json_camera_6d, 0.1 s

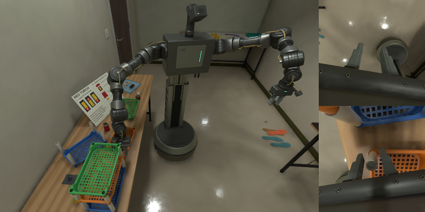R -235 304 990, 0 88 47, -100 1 -3, 36. L 717 -18 968, 0 76 65, -100 4 -5, 36. Base. Camera 943, 1 -76 -65
{"right": {"position": [-0.235, 0.304, 0.990], "rotation": [0.035, 0.471, -0.881, -0.999, 0.013, -0.033], "gripper": 0.036}, "left": {"position": [0.717, -0.018, 0.968], "rotation": [0.059, 0.648, -0.760, -0.998, 0.037, -0.046], "gripper": 0.036}, "base": [0.000, 0.000, 0.000]}

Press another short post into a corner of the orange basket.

{"right": {"position": [-0.235, 0.295, 0.982], "rotation": [0.035, 0.471, -0.881, -0.999, 0.013, -0.033], "gripper": 0.036}, "left": {"position": [0.716, -0.018, 0.968], "rotation": [0.059, 0.648, -0.760, -0.998, 0.037, -0.046], "gripper": 0.036}, "base": [0.000, 0.000, 0.000]}
